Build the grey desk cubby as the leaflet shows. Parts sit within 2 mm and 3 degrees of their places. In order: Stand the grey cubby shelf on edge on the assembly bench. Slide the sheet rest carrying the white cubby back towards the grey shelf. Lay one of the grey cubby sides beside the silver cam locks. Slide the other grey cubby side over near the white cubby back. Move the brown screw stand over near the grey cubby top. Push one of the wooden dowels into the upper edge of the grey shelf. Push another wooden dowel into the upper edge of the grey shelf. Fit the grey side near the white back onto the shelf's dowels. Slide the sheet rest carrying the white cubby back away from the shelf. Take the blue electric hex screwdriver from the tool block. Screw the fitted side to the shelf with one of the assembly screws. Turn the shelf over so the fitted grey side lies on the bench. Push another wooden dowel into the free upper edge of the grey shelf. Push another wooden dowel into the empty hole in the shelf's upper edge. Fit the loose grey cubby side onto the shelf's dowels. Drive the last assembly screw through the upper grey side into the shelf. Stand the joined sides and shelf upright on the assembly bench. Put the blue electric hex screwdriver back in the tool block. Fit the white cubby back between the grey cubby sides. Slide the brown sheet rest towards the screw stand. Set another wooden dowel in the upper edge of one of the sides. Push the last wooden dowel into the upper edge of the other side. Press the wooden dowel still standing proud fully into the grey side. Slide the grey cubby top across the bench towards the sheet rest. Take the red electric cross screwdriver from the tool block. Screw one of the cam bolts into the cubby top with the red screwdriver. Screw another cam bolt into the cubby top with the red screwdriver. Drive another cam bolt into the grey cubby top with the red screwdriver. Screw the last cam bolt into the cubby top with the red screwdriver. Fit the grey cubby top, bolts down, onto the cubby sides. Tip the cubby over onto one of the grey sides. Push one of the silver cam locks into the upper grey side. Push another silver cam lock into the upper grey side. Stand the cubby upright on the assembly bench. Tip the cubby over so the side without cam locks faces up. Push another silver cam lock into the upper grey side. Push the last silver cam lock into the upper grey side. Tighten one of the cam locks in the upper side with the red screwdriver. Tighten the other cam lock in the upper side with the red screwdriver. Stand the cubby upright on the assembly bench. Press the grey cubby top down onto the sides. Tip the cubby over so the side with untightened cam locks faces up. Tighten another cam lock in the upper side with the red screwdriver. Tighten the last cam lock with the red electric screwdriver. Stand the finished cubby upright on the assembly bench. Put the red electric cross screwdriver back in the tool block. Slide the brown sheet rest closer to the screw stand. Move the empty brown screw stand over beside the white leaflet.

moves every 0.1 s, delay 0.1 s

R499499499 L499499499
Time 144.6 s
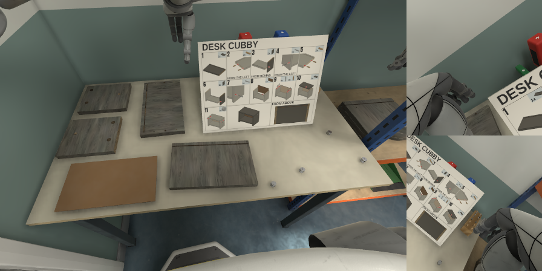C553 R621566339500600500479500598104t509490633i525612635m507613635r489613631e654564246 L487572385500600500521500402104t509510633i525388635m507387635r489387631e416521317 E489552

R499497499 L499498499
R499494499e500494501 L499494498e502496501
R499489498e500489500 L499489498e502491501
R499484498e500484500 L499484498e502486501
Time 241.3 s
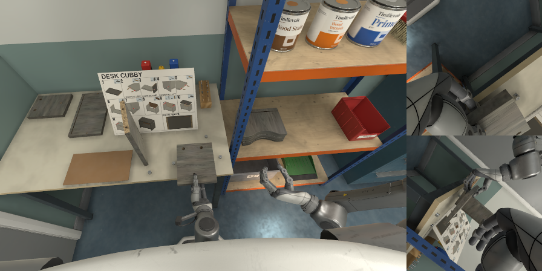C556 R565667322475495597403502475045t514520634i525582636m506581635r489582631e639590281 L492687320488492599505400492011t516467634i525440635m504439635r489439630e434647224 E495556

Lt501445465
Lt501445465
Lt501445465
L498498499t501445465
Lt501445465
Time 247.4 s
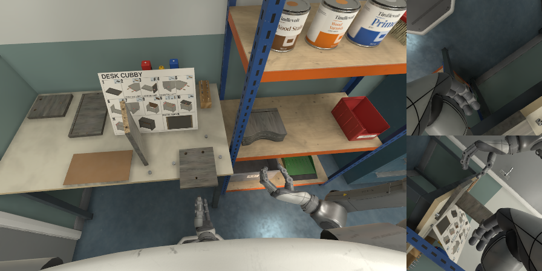C556 R565667323475495597403502475045t514520634i525582636m506581635r489582631e639590281 L495700302489491599500400491045t514480634i525419635m507419635r489418631e435646216 E495556

Lt499507502i500489500m500496500r500499500
Lt496526500i500469495m500479498r500488499
Lt494544492i500455486m500461491r500473496
Lt494548482i500453478m500449480r500454486
Lt496535480i500468481r500452478
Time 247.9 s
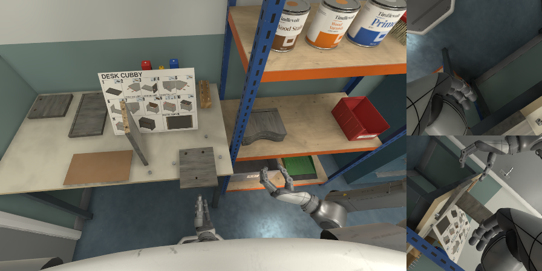C556 R565667323475495597403502475045t514520634i525582636m506581635r489582631e639590281 L495700302489491599500400491094t510504634i525389631m507398633r489406631e435646216 E495556

hold
Lt498517488m500491493r500485489
Lr500495496
hold
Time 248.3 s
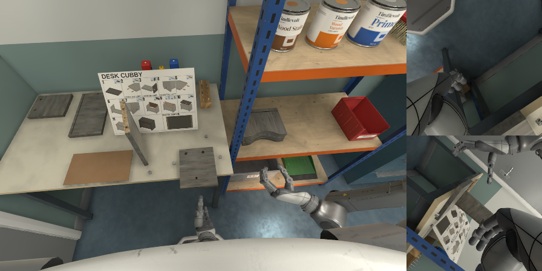C556 R565667323475495597403502475045t514520634i525582636m506581635r489582631e639590281 L495700302489491599500400491104t506533622i525358612m507361615r489358609e435646216 E495556

hold
R491490499500504503500 L484498499502499495500
R483479498501508505500 L467496500504498490500
R475471498501511508500 L452495500506497487500
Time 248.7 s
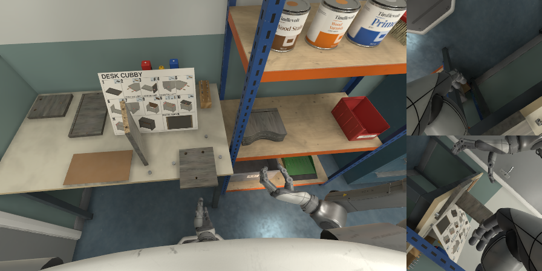C556 R564666323477494597403501477045t514520634i525582636m506581635r489582631e638590281 L493699302488491599498400491104t506539615i525358612m507357612r489357608e433646216 E495556

R471467497502513509500 L446494500507496485500
R469464498502514510500 L444494501508496484500
R470464498502514510500 L445493502508496484500
R470464498502514510500 L445493501508496484500e452483505
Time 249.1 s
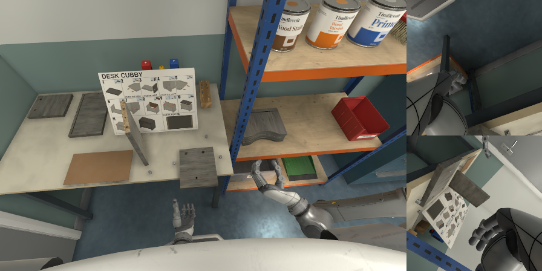C556 R555653323495491599401489494045t514520634i525582636m506581635r489582631e639594276 L473697302480485597478404481104t506539615i525358612m507357612r489357608e414642214 E495556

R470464498502514510500 L445493501508496484500e454481506
R469464498502513510500e481530496 L444493501508495484500e457479505
R470465499502513510500e477532497 L444492501507495484500e461478504
R473467499502513509500e474533496 L446489500506493484500e465478500
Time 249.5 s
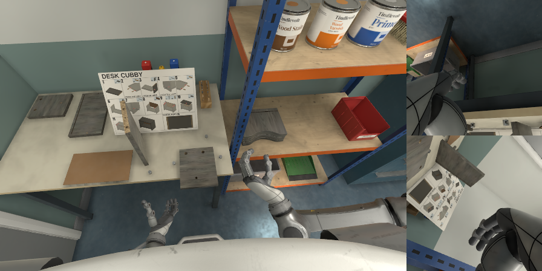C556 R543639322516491598404475514045t514520634i525582636m506581635r489582631e633605273 L450694303471481594458414469104t506539615i525358612m507357612r489357608e395634216 E495556

R476470498502512508500e473532496 L451485499504491484500e470478496
R480474498502509507500 L459481498500488485500
R484480499501507506500 L466478498497487486500
R492489499501504503500 L472476497496486487500
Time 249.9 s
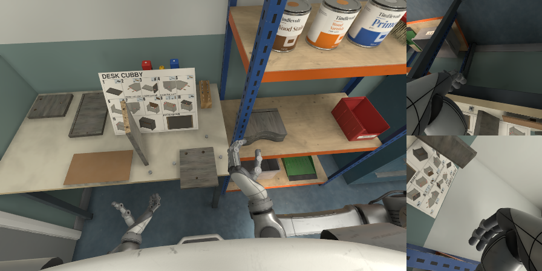C556 R535627322534492594411464529045t514520634i525582636m506581635r489582631e623618271 L429689302455485588444427460104t506539615i525358612m507357612r489357608e382625214 E495556

R497495499 L474475497495486488500
L476475497495486488500
L476475497494486488500
R501500499 L476475497494486488500e487484492
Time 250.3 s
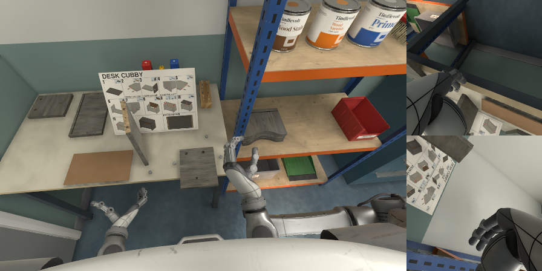C556 R532624322537492592413461532045t514520634i525582636m506581635r489582631e620621271 L417679301438501578440435453104t506539615i525358612m507357612r489357608e376618208 E495556

L475474498494486488500
L475474498495486488500
L475475498495486488500
L475475499494485488500
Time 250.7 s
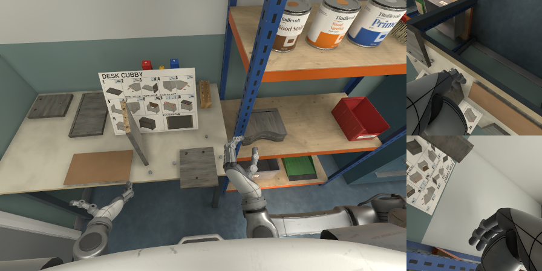C556 R532624322537492592413461532045t514520634i525582636m506581635r489582631e620621271 L406670300426520564439441447104t506539615i525358612m507357612r489357608e370610204 E495556

L475475502494485488500
L476476510495485488500
L478477518495485489500
L479478527495485489500e488493530
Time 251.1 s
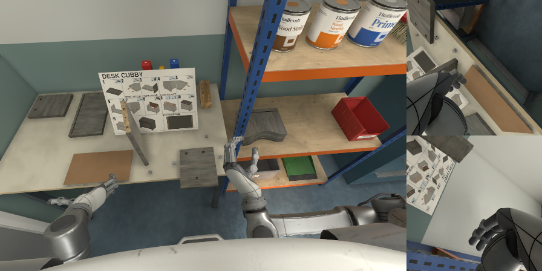C556 R532624322537492593413461532045t514520634i525582636m506581635r489582631e620621271 L395661301420539545441448439104t506539615i525358612m507357612r489357608e364603205 E495556

L479480535495484489500e489496538
L480481541495484489500
L481481545495484489500
L481481546496484490500
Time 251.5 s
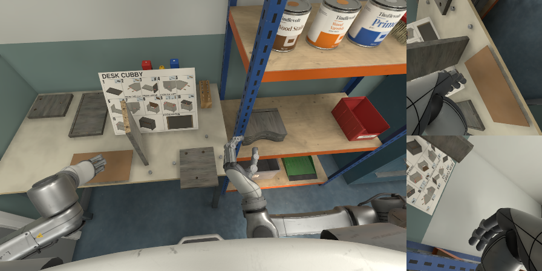C556 R532624322537492593413461532045t514520634i525582636m506581635r489582631e620621271 L386654313419554524447452430104t506539615i525358612m507357612r489357608e360601219 E495556

L481481546496484490500
L481482545496484489500
L480482545496484489500
L481483543496485490500
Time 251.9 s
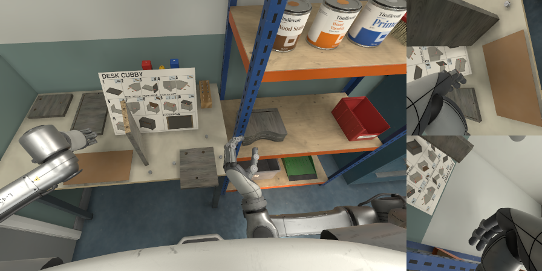C556 R532624322537492593413461532045t514520634i525582636m506581635r489582631e620621271 L378647332425567502457454422104t506539615i525358612m507357612r489357608e360601239 E495556

L483484540496487491500
L486486533497489492500
L489488525498491494500
L494493513500495497500
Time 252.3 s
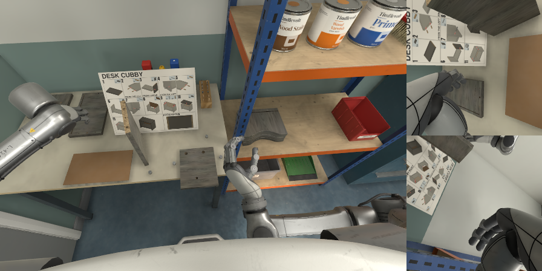C556 R532624321537492593413461532045t514520634i525582636m506581635r489582631e620621270 L371641348437575483467454418104t506539615i525358612m507357612r489357608e362599256 E495556

hold
L500498498501500500500
hold
L501499499
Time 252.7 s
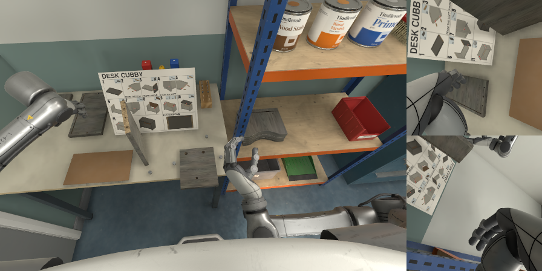C556 R532624321537492593413461532045t514520634i525582636m506581635r489582631e620621270 L369640351440577480469455416104t506539615i525358612m507357612r489357608e363598259 E495556

hold
R501500500 L502500500
R502500500
hold
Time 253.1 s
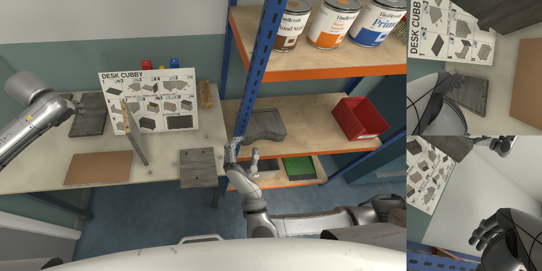C556 R532624322537492593413461532045t514520634i525582636m506581635r489582631e620621270 L369640351440577480469455416104t506539615i525358612m507357612r489357608e363599259 E495556

L501499499
hold
hold
B502502500
B507507500
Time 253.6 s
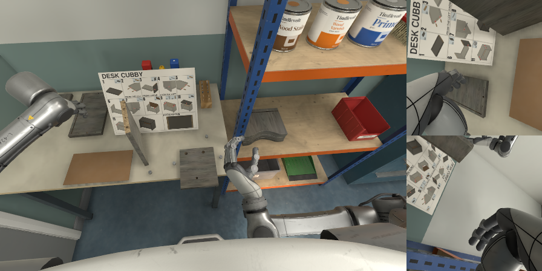C556 R533624322537492593413461532045t514520634i525582636m506581635r489582631e620620271 L369640351440577480469455416104t506539615i525358612m507357612r489357608e363599260 E495556

B516514500
B525521501
B533528501
B539534501
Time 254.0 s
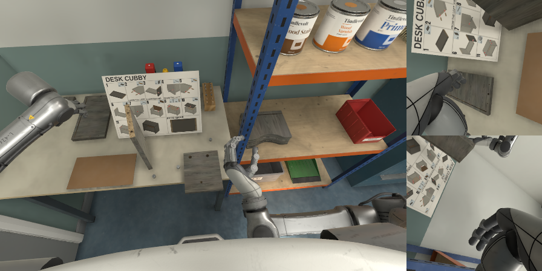C556 R532624323537492593413461531045t514520634i525582636m506581635r489582631e621621271 L369639352439577481470455416104t506539615i525358612m507357612r489357608e364599260 E495556

B544539500
B548543501
B552546501
B553547501
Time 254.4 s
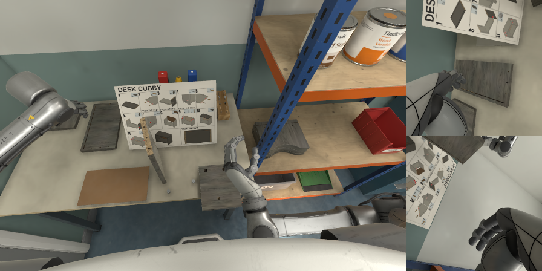C556 R532624322537492593413461532045t514520634i525582636m506581635r489582631e623620268 L369640352439577481469455416104t506539615i525358612m507357612r489357608e365599258 E495556

B553546501
B551545501
B548542501
B544539501
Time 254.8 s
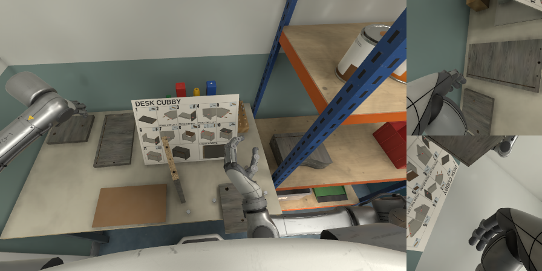C556 R533624322537492593413462532045t514520634i525582636m506581635r489582631e623620268 L369640351440577480469455416104t506539615i525358612m507357612r489357608e366599257 E495556

B538534501
B531527500
B523520500
B515513500
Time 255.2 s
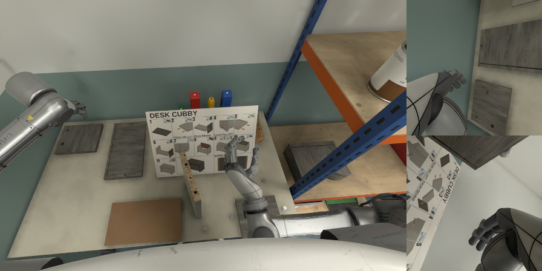C556 R533624321537492592413462532045t514520634i525582636m506581635r489582631e623620268 L370640351440577480469455416104t506539615i525358612m507357612r489357608e365599257 E495556

hold
hold
hold
L500492500500497496500 B500500500
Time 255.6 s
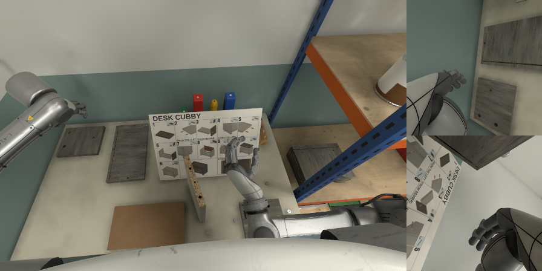C556 R533624321537492592413461532045t514520634i525582636m506581635r489582631e621620270 L370640351440577480469455416104t506539615i525358612m507357612r489357608e363599259 E495556

L497487504499494492500
L495484505499492488500
L495486504500491486500
L494494502502491485500
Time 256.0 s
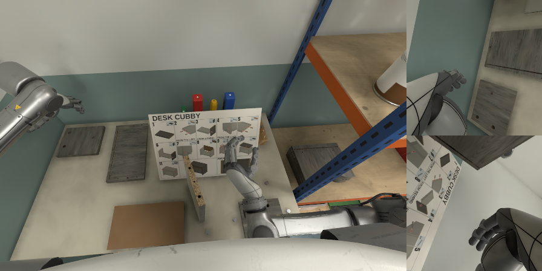C556 R533624322537492593413461532045t514520634i525582636m506581635r489582631e620620270 L369635352452584475471458414104t506539615i525358612m507357612r489357608e363597261 E495556

L492506501504491485500
L489522501507492486500
L487534502509493487500
L486544502511493488500
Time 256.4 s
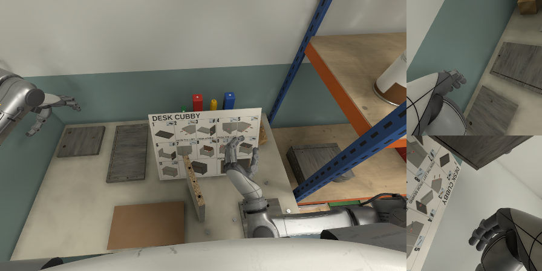C556 R533624322537492593413461532045t514520634i525582636m506581635r489582631e620621271 L365641354473594477474470408104t506539615i525358612m507357612r489357608e363599259 E495556

L487547504511493489500
L488548508511491490500
L491546514510489492500
L494544520508487495500
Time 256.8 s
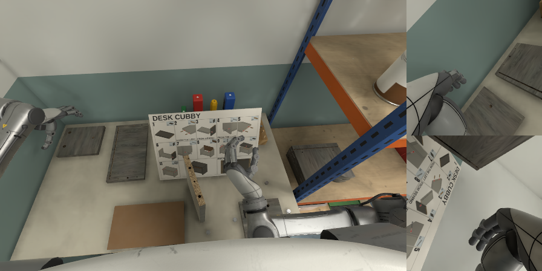C556 R533624322537492593413461532045t514520634i525582636m506581635r489582631e620621271 L361660357491599489482487402104t506539615i525358612m507357612r489357608e368609252 E495556

L496540524507486496500
L498533524505487498500
L499527521504489499500
L501520517503491500500
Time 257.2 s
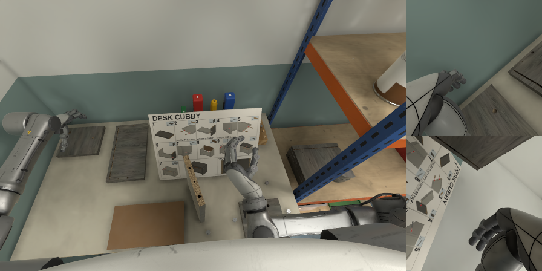C556 R533624322537492593413461532045t514520634i525582636m506581635r489582631e620621270 L359676367499600495500495400104t506539615i525358612m507357612r489357608e377617258 E495556

L501514512502493500500
L501507506
L501501502501499501500
hold
